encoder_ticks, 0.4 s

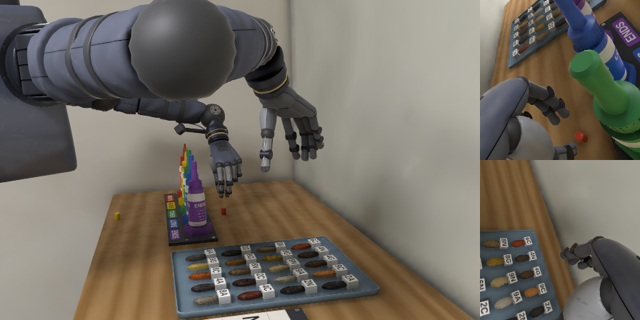R joints 91 94 -87 136 -105 60 -150, 406 -315 237, 0 0 -100, 95 30 0, 96, tips 15 -12 123, 21 106 124, 4 106 125, -13 107 122, -28 104 102. L joints 77 27 -94 52 126 -73 -93, 596 147 68, 0 0 -100, 32 95 0, 30, tips 15 -24 124, 24 -70 125, 6 -69 125, -10 -40 66, -22 -39 59. Torso joints 763. Base. Camera -173 -949 395, 60 78 -18, 79 -61 -5
3086,3112,1058,3598,859,2729,339,96,15,-12,123,21,106,124,4,106,125,-13,107,122,-28,104,102,2925,2350,975,2637,3477,1212,986,30,15,-24,124,24,-70,125,6,-69,125,-10,-40,66,-22,-39,59,763,0,0,2048

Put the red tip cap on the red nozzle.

3086,3112,1058,3598,858,2729,340,96,15,-12,123,21,106,124,4,106,125,-13,107,122,-28,104,102,2896,2328,983,2590,3470,1214,955,20,15,-29,124,24,-65,125,6,-64,125,-10,-40,66,-21,-39,59,763,0,0,2048
